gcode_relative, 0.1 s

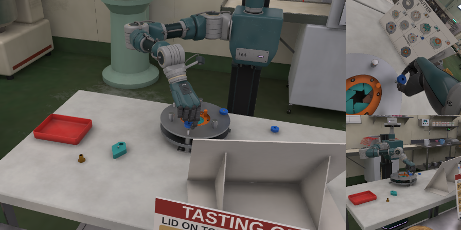R 592 -141 116, 0 0 -100, 72 70 0, 14, tips 15 28 124, 15 68 125, 7 45 62, -10 43 56, -22 42 51. Base. Camera 1511 37 718, -83 -21 -52, -26 97 2

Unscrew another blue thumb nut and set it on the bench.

G91 G1 X-4.1 Y11.6 Z5.8 A0.0 B0.0 C0.0 S0.0
